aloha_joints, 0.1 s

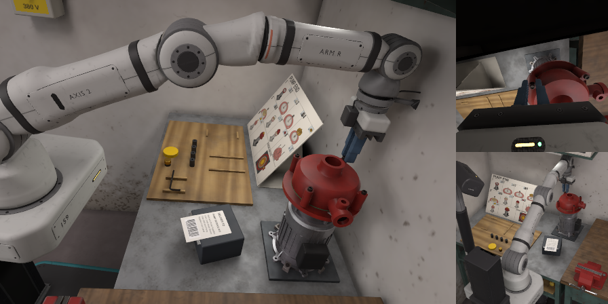R joints -8 60 32 0 88 9, 789 107 293, 0 0 -100, -1 -100 0, 14. Torso joints 476. Base. Camera 507 -429 637, 1 82 -58, 99 7 11
[-0.146, 1.050, 0.557, 0.001, 1.536, 0.153, 0.13, 0.476, 0.000, 0.000, 0.000]

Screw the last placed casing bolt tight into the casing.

[-0.149, 1.049, 0.558, 0.001, 1.537, -0.161, 0.21, 0.476, 0.000, 0.000, 0.000]
